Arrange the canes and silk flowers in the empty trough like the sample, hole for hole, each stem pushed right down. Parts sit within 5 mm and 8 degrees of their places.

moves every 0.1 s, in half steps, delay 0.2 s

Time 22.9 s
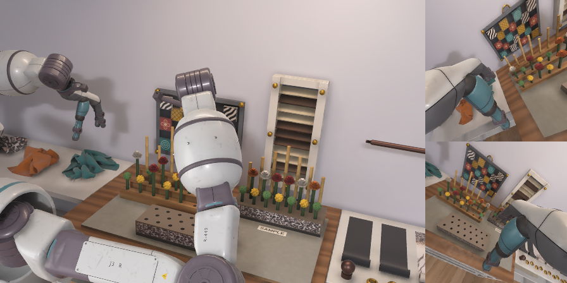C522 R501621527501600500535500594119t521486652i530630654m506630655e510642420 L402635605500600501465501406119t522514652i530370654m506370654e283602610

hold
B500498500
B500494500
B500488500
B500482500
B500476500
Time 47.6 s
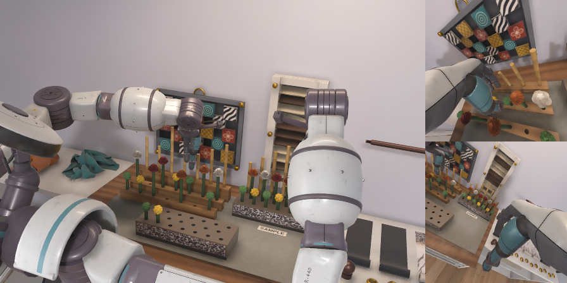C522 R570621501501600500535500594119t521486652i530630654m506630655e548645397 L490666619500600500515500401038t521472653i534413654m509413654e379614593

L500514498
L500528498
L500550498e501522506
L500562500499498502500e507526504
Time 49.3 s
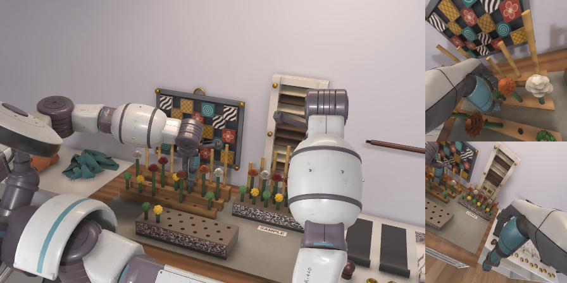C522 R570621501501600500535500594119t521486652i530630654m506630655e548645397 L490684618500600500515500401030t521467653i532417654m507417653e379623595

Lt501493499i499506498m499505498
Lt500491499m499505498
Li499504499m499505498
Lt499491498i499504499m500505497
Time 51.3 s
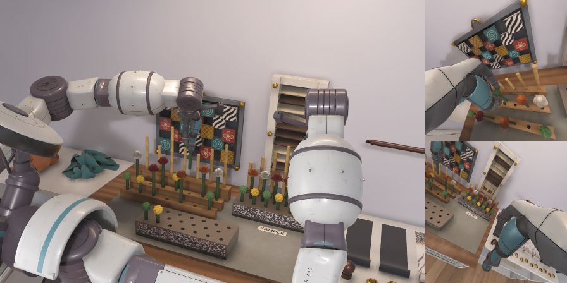C522 R570621501500600500535500594119t521486652i530630654m506630655e549645397 L490647614500600500514500401017t521460653i531421653m505424650e379605590

L486460396498516500500e485470491
L486478392498516500500e488480495
L481502391496516501500e489490499
L479524392496518501500e483480496
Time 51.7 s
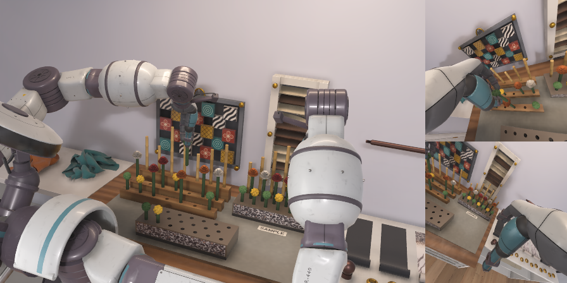C522 R570621501500600500535500594119t521486652i530630654m506630655e549645397 L488636594501600500503500400017t521460653i531421653m505424650e376597588

L479544398496518499500e484476494
L477560407496516499500e490494500
L477578417494514501500e497520511
L480588429496514501500e503530514
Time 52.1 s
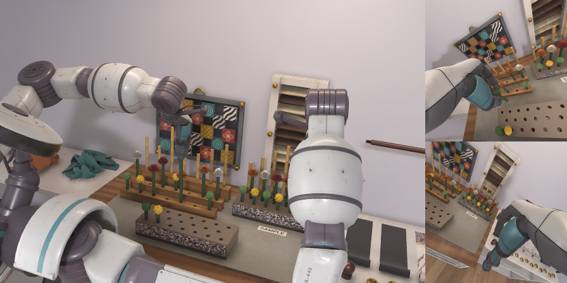C522 R570621501500600500535500594119t521486652i530630654m506630655e549645397 L484641572501600499491499400017t521460653i531421653m505424650e373593586

L484586442496512501500
L484576452496510501500
L487558466
L491540480
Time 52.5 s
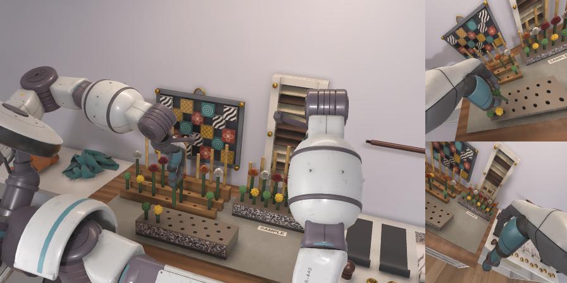C522 R570621501500600500535500594119t521486652i530630654m506630655e549645397 L480658558501600497482497402017t521460653i531421653m505424650e373597589

L496520491
L499508496
hold
hold
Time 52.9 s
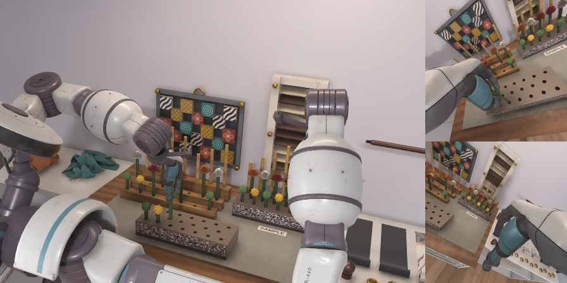C522 R570621501501600500535500594119t521486652i530630654m506630655e549645397 L478665554500600496481496402017t521460653i531421653m505424650e375602590

hold
L498512499
L498522499
L498524499e502506501
L500518500
L500518500
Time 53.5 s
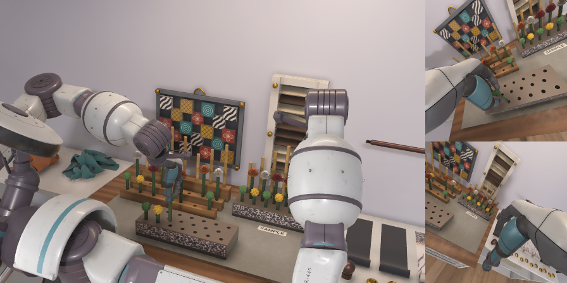C522 R570621501501600500535500594119t521486652i530630654m506630655e549645397 L478667554500600496481496402017t521460653i531421653m505424650e375603591

L500524500
L502530500
L503534497500500502500
L503536497
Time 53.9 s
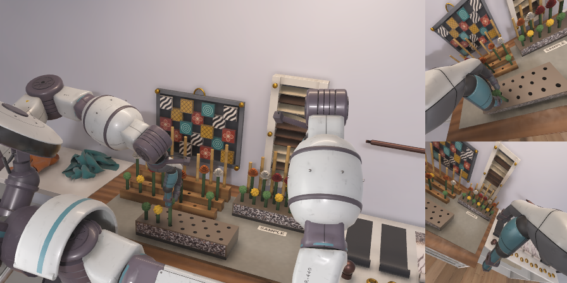C522 R570621501501600500535500594119t521486652i530630654m506630655e548645397 L478671554500600496481496402017t521460653i531421653m505424650e376605591

L501536498502500501500e514512499
L502530500e510504498
L500520500e506504499
L500510500e502508501
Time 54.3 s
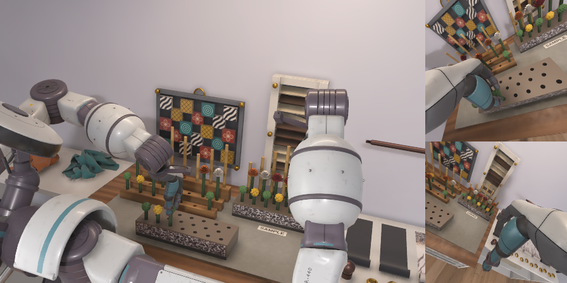C522 R570621501501600500535500594119t521486652i530630654m506630655e549645397 L479679554499600497481497402017t521460653i531421653m505424650e378608591

Le500506502
hold
hold
hold
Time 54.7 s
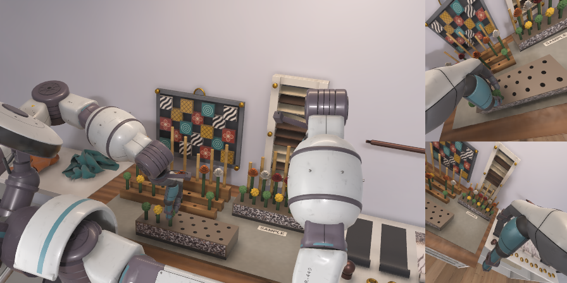C522 R570621501501600500535500594119t521486652i530630654m506630655e549645397 L479681554499600497481497402016t521460653i531421653m505424650e379609591

hold
Lt499505500i500497500m500497500
Li499497500m501497500
Lt500505500
Lt500506500i499497499m501497499
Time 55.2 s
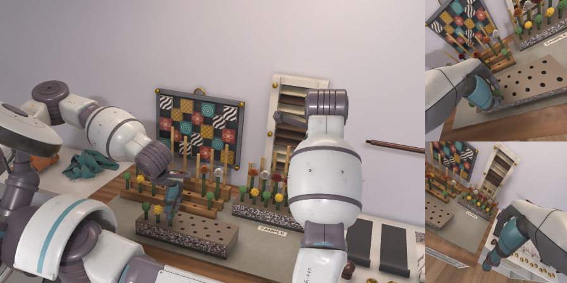C522 R570621501501600500535500594119t521486652i530630654m506630655e549645397 L479681554499600497481497402020t521462653i531420653m505423650e379609591

Lt499506500i500496500m500496500
Lt498506500i500494501m500495502
Lt499503500i500497501m500495502
Lm500495502
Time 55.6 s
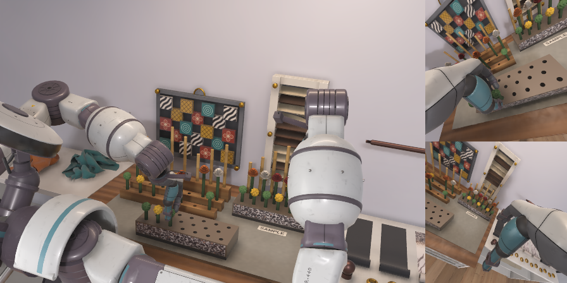C522 R570621501501600500535500594119t521486652i530630654m506630655e549645397 L479681554499600497481497402031t520469653i530415653m506419650e379609591

Li500499501m500495502
hold
hold
L500482500t502500500i504501500m504500501
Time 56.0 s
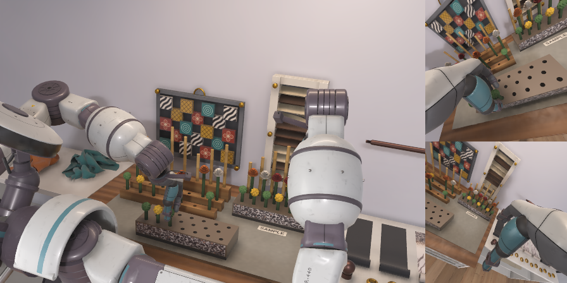C522 R570621501501600500535500594119t521486652i530630654m506630655e549645397 L479681554499600497481497402038t519471653i530412654m505413653e379609591

L499462504
L499446529500502502500m503501501
L499440556e462474503
L500444582500502500500e447478509
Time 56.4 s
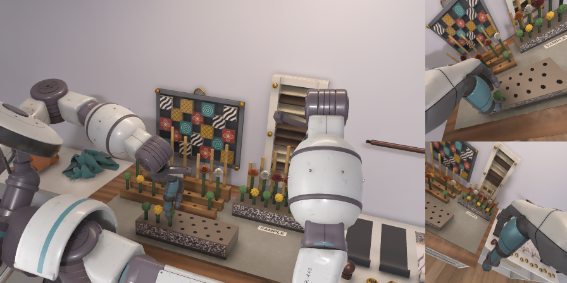C522 R570621501500600500535500594119t521486652i530630654m506630655e549645397 L479677555499600497481497402038t521471653i533413654m509412654e378608591

L498454597501502498500e443488512
L497464604501504498500e446498514
L499468605502504500500e450500513
L499470605502504500500e455504511
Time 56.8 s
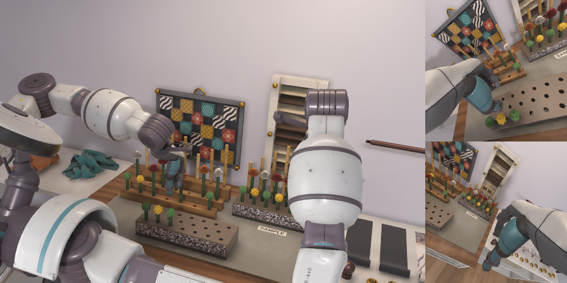C522 R570621501501600500535500594119t521486652i530630654m506630655e548645397 L478666571499600498479497402037t521471653i534413654m509413654e369604593

L498474606503504497500e459506510
L498480608503506497500e466512511
L498484610e471512509
L498494608501504498500e476518510
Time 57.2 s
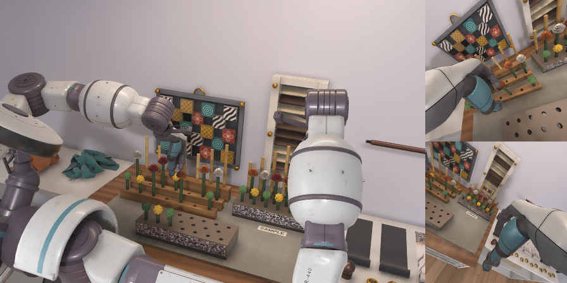C522 R570621501500600500535500594119t521486652i530630654m506630655e549645397 L478660593499600499476498403037t521471653i534413654m509413654e360604595

L499504605503504497500e476520510
L498520593e484524510
L499534572502502500500
L499538544
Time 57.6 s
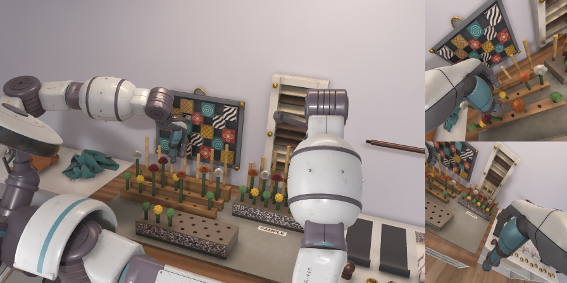C522 R570621501501600500535500594119t521486652i530630654m506630655e548645397 L478659615500600500473500404037t521471653i534413654m509413654e355608597

L500534518
L501518504
hold
hold
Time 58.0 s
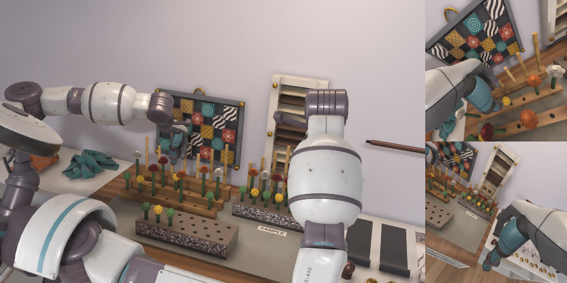C522 R570621501501600500535500594119t521486652i530630654m506630655e548645397 L477666623500600500472500404037t521471653i534413654m509413654e354613599

L500500500
hold
hold
L498522500
L498544500500502498500
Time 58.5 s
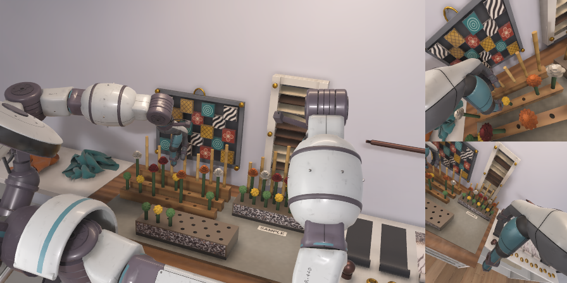C522 R570621501501600500535500594119t521486652i530630654m506630655e548645397 L477666623500600500472500404037t521471653i534413654m509413654e354613599

L498568500e494528508
L500574500
L500564498
L500544498
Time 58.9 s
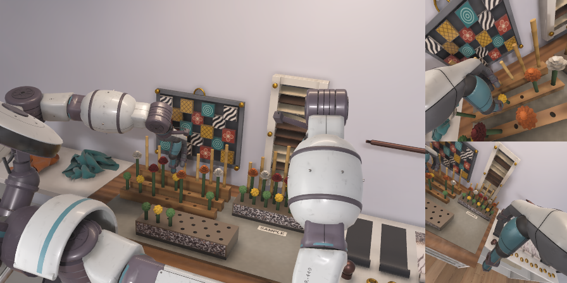C522 R570621501501600500535500594119t521486652i530630654m506630655e548645397 L477676624501600500472500404037t521471653i534413654m509413654e353617600

L500520500
hold
hold
Lt501494500i498502500m498503501
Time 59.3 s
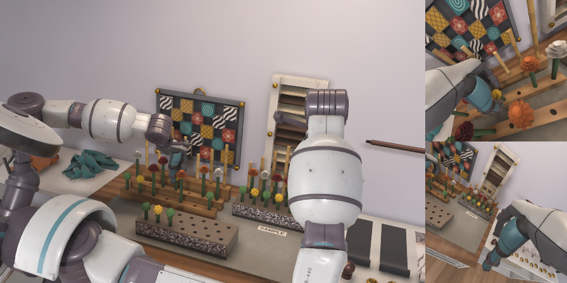C522 R570621501501600500535500594119t521486652i530630654m506630655e549645397 L477684623501600500472500404037t521471653i534413654m509413654e353622601

Lt501492499i498506499m498506498
Lt501492499
Lt501492499i499506499m499506498
Lt501493500i499506499m499505498
Lt500492499m499505498
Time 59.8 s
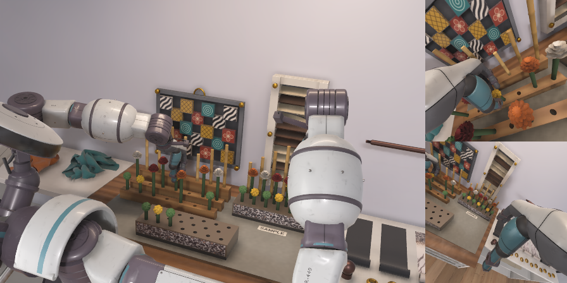C522 R570621501501600500535500594119t521486652i530630654m506630655e549645397 L477684623501600500472500404026t522464653i532417654m507418653e353622601

Lt499491498i499505498m499505497
Lt499491498m499505497
Lm499505498
Lm500505498
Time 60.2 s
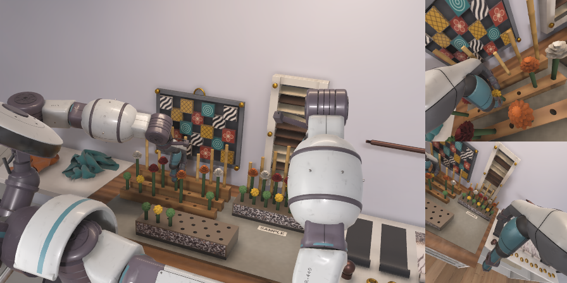C522 R570621501501600500535500594119t521486652i530630654m506630655e549645397 L477684623501600500472500404021t522462653i531419654m506421652e353622601

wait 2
L500482500
L500460500
L500436502e502462491
L500422500e501456489
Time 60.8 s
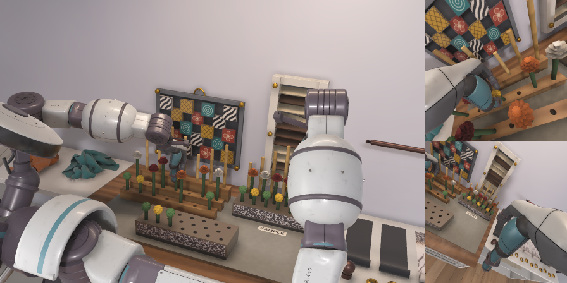C522 R570621501501600500535500594119t521486652i530630654m506630655e549645397 L477683623501600500471500404020t521462653i531420653m505421651e353622601

L500412500502500500500e499452488
L500412500
L500410500
L504410493e509458485
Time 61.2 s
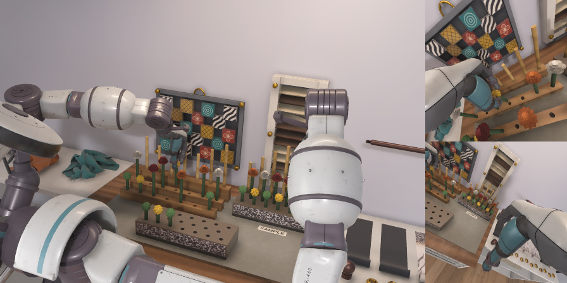C522 R570621501501600500535500594119t521486652i530630654m506630655e549645397 L477668623501600500472500404020t521462653i531420653m505422651e353614599

L515414468e518452481
L526420438e530452478
L531432418498502500500e535454477
L533444409498504500500
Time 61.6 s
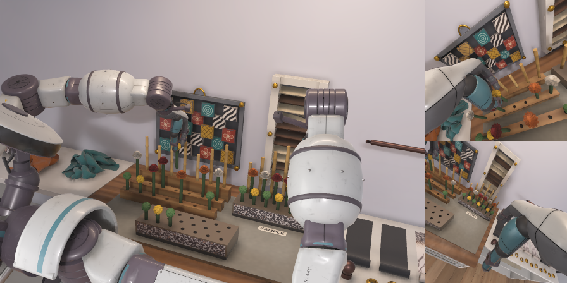C522 R570621501501600500535500594119t521486652i530630654m506630655e548645397 L478650621501600500472500404020t521462653i531420653m505422651e354605596

L532458403498504500500
L531468400498504500500
L529480394e540472478
L525494393498504500500e540474478
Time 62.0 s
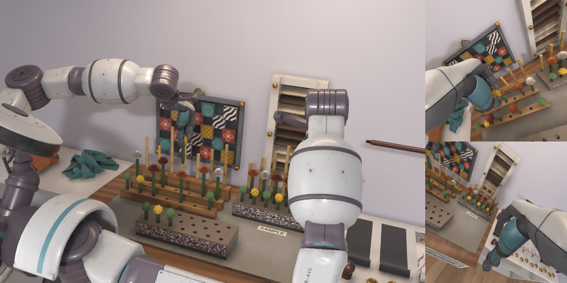C522 R570621501501600500535500594119t521486652i530630654m506630655e548645397 L485638603501600500470500405020t521462653i531420653m505422651e361597592

L520510390496504501500e537486483
L515528395496504501500e536496487
L509546403496504501500e533504492
L504560408e530512497
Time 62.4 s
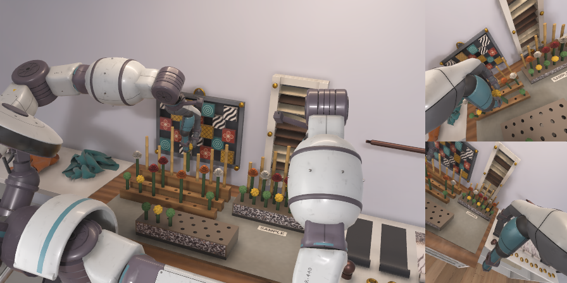C522 R570621501501600500535500594119t521486652i530630654m506630655e549645397 L490636581501600498467499405020t521462653i531420653m505422651e369593587

L498574416496504501500e527520501
L492582428
L490580443
L490572453498502500500
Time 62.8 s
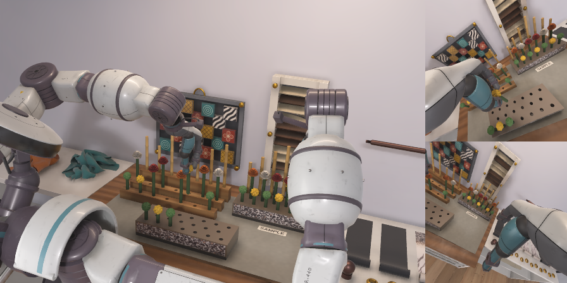C522 R570621501500600500535500594119t521486652i530630654m506630655e549645397 L491648562501600497465497406020t521462653i531420653m505422651e376594586

L492556467e512520505
L493538481e507512502
L496518491e502506501
Le500504502
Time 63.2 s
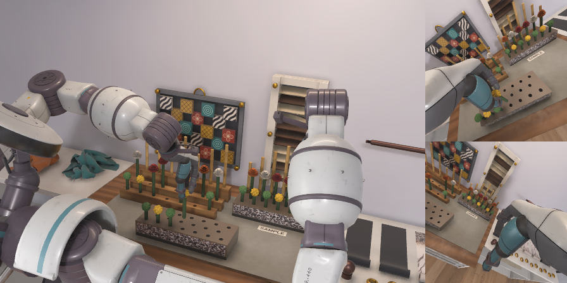C522 R570621501500600500535500594119t521486652i530630654m506630655e549645397 L489663552500600496464496407020t521462653i531420653m505422651e380600588

L500500500
hold
hold
hold
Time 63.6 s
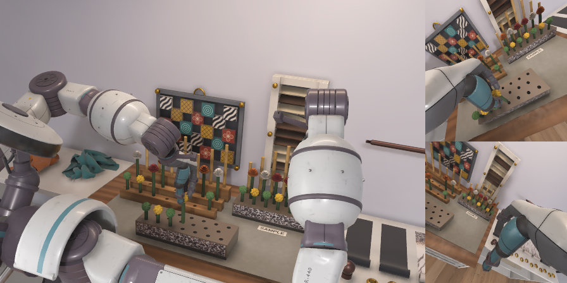C522 R570621501501600500535500594119t521486652i530630654m506630655e549645397 L489665550500600496464496407020t521462653i531420653m505422651e380601588

L500512500
L498522499
L498524499
L500518500
L500518500
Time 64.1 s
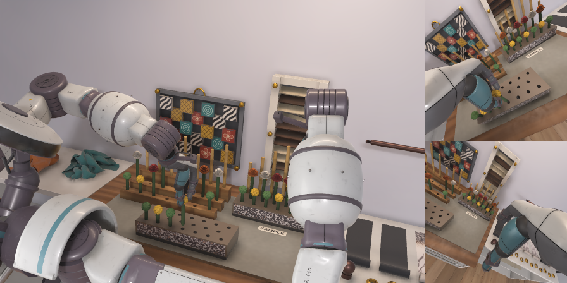C522 R570621501501600500535500594119t521486652i530630654m506630655e548645397 L488667550500600496464496407020t521462653i531420653m505422651e380602588

L500522498
L501530498e506508500
L502534500
L502538500502500501500
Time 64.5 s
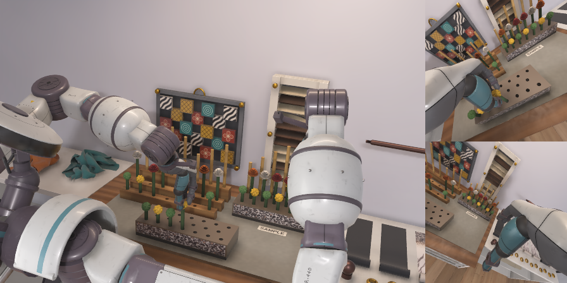C522 R570621501501600500535500594119t521486652i530630654m506630655e548645397 L488671550500600496464496407020t521462653i531420653m505422651e381604589

L502536500
L501530498
L500520500
hold
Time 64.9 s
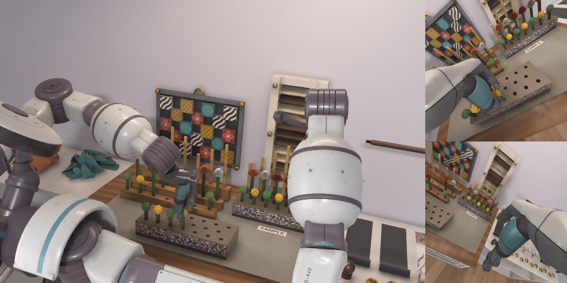C522 R570621501501600500535500594119t521486652i530630654m506630655e549645397 L489679550500600497464497407020t521462653i531420653m505422651e383607589

L500502500
hold
hold
Lt499505500i500497500m500497500
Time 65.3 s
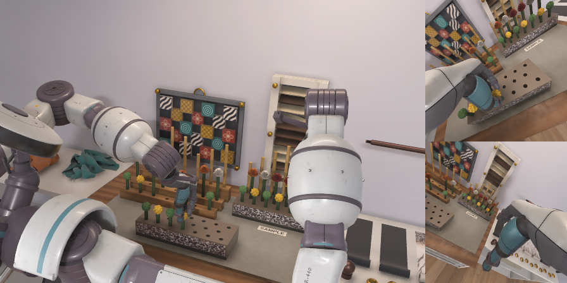C522 R570621501501600500535500594119t521486652i530630654m506630655e549645397 L489681550500600497464497407020t521462653i531420653m505422651e384608589

Li499497500m501497500
Lt500505500
Lt499506500i499497499m501497499
Lt499506500i500495501m500496501
Lt499503500m500495502
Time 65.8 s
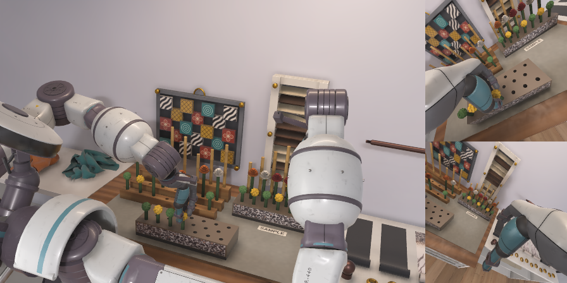C522 R570621501501600500535500594119t521486652i530630654m506630655e549645397 L489681550500600497464497407027t520466653i530417653m506419651e384609589

Li500499501m500495502
Li500499501m500496502
hold
Lm500498502
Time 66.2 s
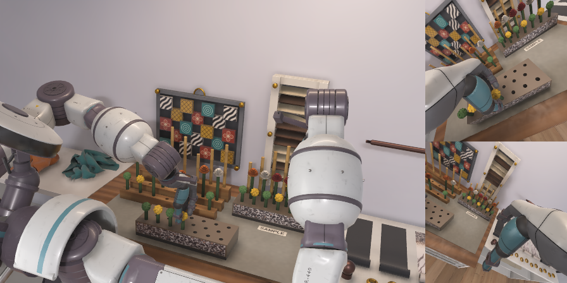C522 R570621501501600500535500594119t521486652i530630654m506630655e549645397 L489681550500600497464497407037t519471653i530413654m506414652e384609589

Lm500498501
hold
hold
L500480500t502500500i504501500m503503500
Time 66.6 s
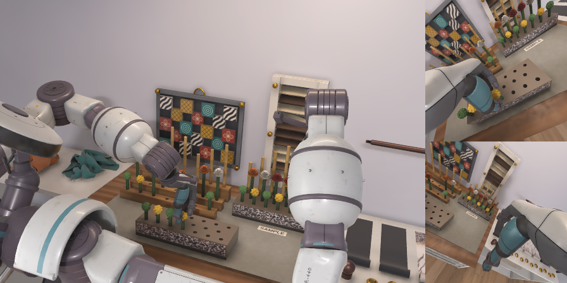C522 R570621501501600500535500594119t521486652i530630654m506630655e549645397 L489681550500600497464497407039t519471653i530412654m506411654e384609589

L501460506m503503500
L516446529506498499500e492468492
L531446558512496497500e497466488
L545454582517494496500e503470487
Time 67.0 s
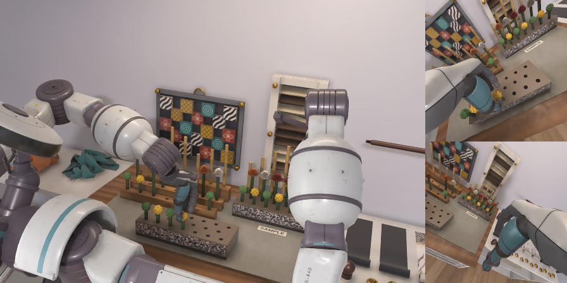C522 R570621501500600500535500594119t521486652i530630654m506630655e549645397 L489677550500600497464497407038t521471653i533413654m508412654e383607589

L550470593523494492500e509480487
L553480598527494491500e516488488
L553484596527494491500e519490487
L547490591525494492500e522496488
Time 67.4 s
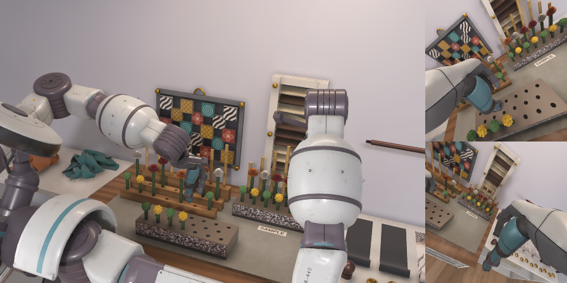C522 R570621501501600500535500594119t521486652i530630654m506630655e548645397 L497668565502600508467508406037t521471653i534413654m509413654e383601587

L543496582521494493500e519504493
L531502560513496495500e516508496
L522508540507498496500
L511506518
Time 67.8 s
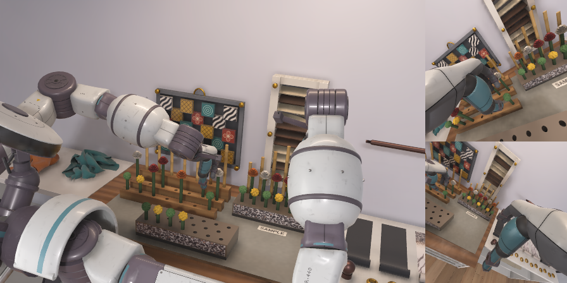C522 R570621501501600500535500594119t521486652i530630654m506630655e548645397 L507665585506597523472524407037t521471653i534413654m509413654e388601584

L503502505
hold
hold
hold
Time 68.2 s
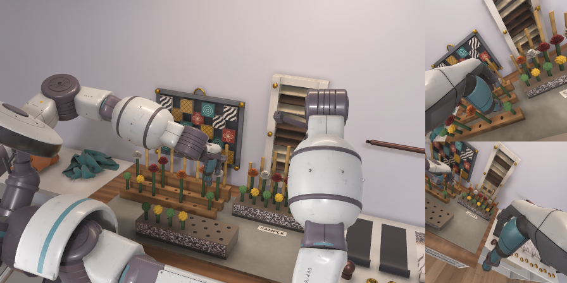C522 R570621501501600500535500594119t521486652i530630654m506630655e549645397 L510666590507596526473527408037t521471653i534413654m509413654e389602584

hold
L498514500
L498528500
L499550502e504522507
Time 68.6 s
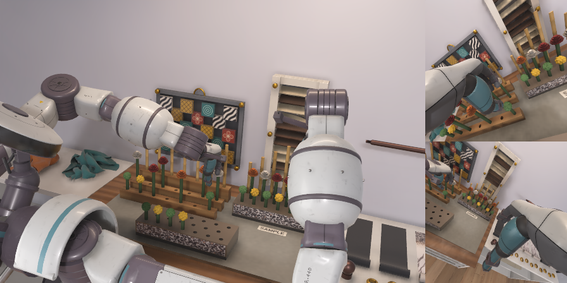C522 R570621501501600500535500594119t521486652i530630654m506630655e549645397 L510666590508596527473528408037t521471653i534413654m509413654e389602584

L500562502e510526506
L500562500e508526506
L500554498
L500538498
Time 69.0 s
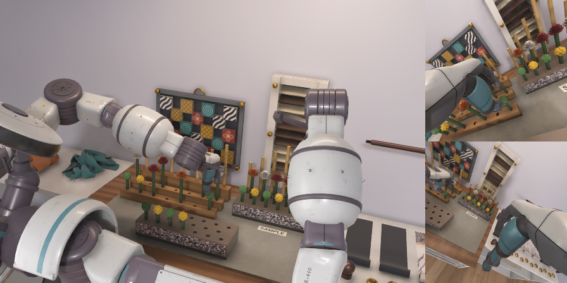C522 R570621501501600500535500594119t521486652i530630654m506630655e549645397 L509677590508596527473528408037t521471653i534413654m509413654e390606585

L500526500
L500512500
hold
hold
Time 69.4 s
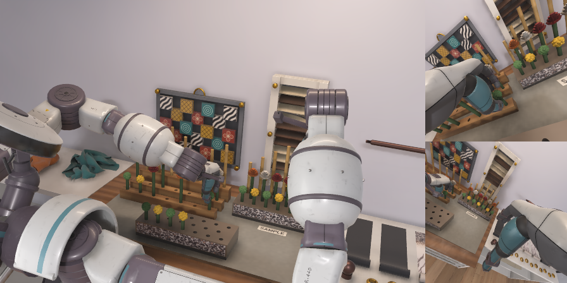C522 R570621501501600500535500594119t521486652i530630654m506630655e549645397 L509684590508596527473528408037t521471653i534413654m509413654e391611586

hold
Lt500497501i498502501m498503501
Lt501492499i498506499m498506498
Lt501491499
Lt501491499i499506499m499506498
Lt501492499i499506499m499505498
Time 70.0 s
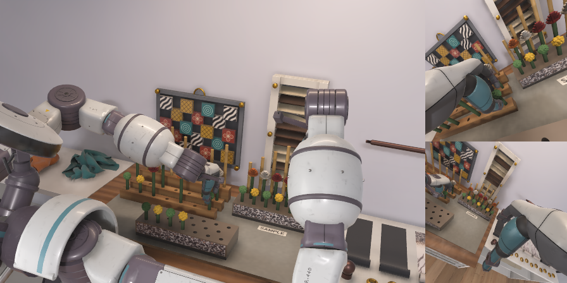C522 R570621501501600500535500594119t521486652i530630654m506630655e549645397 L509684590508596527473528408032t521468654i532415655m507416654e392611587

Lt500491499m499505498
Lt499491498m499505498
Lm499505497
Lt499491498
